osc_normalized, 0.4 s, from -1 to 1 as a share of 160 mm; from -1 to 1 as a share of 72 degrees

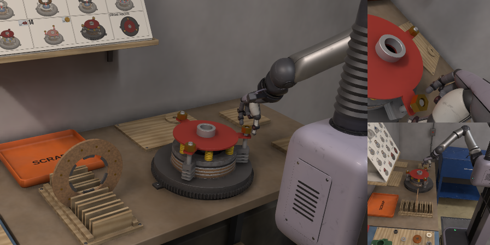R 481 -241 144, 0 0 -100, 98 -18 0, 30, tips 13 10 104, 13 69 105, 5 36 62, -9 33 56. Base. Camera -341 631 676, 71 -57 -41, -60 -80 8

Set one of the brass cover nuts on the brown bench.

[0.004, 0.003, -0.002, 0.000, 0.001, -0.104, 0.25, 0.000, 0.000, 0.000, 0.000, 0.000, 0.000, 0.000, 0.000, 0.000, 0.000, 0.000, 0.000, 0.000, 0.000, 0.000]
